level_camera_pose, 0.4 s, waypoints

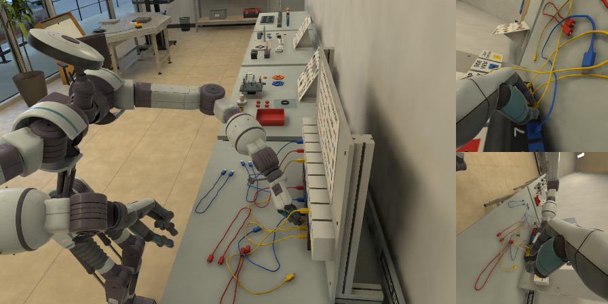R -204 687 740, 64 76 -5, 14 -6 99, 8, tips 21 38 153, 23 79 155, 8 54 93. L 203 920 1050, 59 81 -7, 4 6 100, 1, tips 23 -42 153, 25 -72 155, 9 -56 79. Base. Camera 1830, -3 50 86, 100 6 0
R449672435564576495514494599008t500500500i500500500m500500500 L551730513559581493504506600001t500500500i500500500m500500500 B500500500

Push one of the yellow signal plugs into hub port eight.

R449672435564577495515494599009 L555731512559580493505506600000t501479493i503521492
